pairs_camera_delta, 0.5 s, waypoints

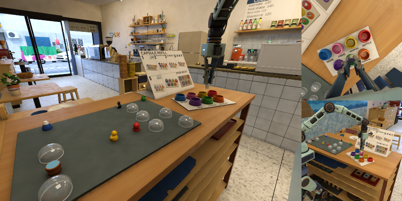R 309 -109 733, 0 94 34, 99 -6 16, 13. Base. Camera 272, 1 -94 -35

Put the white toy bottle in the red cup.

position x=+68 y=-17 z=+71 rotation rx=+0.7 ry=+9.9 rz=+3.5 grip=-4 | base forward=+0 left=+0 turn_left=+0.0
